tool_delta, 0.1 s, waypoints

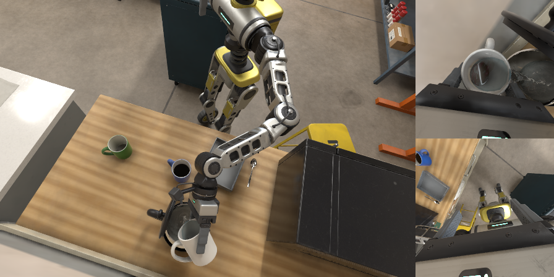R -6 425 687, 0 100 0, -47 0 88, 110. L 26 634 -11, -12 50 -86, -25 82 52, 78. Camera 912, 8 90 42, 100 -9 0

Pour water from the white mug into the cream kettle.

R500501501 L500500499502500500489
